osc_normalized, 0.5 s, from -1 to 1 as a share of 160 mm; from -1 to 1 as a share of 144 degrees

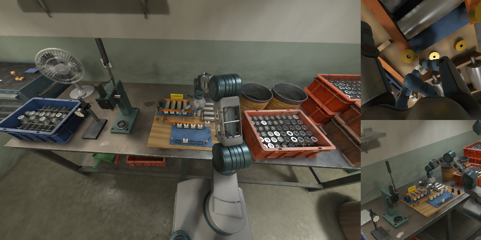R 651 97 866, 0 0 -100, 23 -97 0, 84, tips 0 -126 135, 18 0 157, 0 -24 99, -18 0 157. Base. Head 4 50. Camera 16 169 1543, 64 5 -77, 8 -100 0

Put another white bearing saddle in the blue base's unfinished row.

[0.000, 0.000, 0.000, 0.000, 0.000, 0.000, -0.04, 0.000, 0.000, 0.000, -0.062, 0.000, -0.028, 0.000, 0.000, 0.000, 0.063, 0.000, -0.026, 0.000, 0.000, 0.000, 0.000, 0.000]
